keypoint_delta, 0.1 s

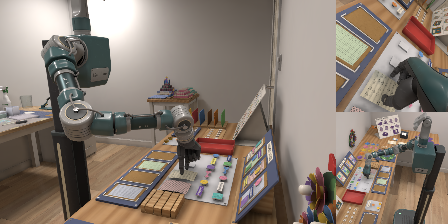R 47 399 829, -6 99 -16, 35 17 92, 30, tips 15 16 125, 15 78 125, 6 44 74, -10 40 66, -21 39 59. Base. Camera 420, -1 21 98, 100 4 0

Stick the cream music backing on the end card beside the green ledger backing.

R499505498498498495501500504t500499500i500500500m500500500r500500499l500500500 B500500500
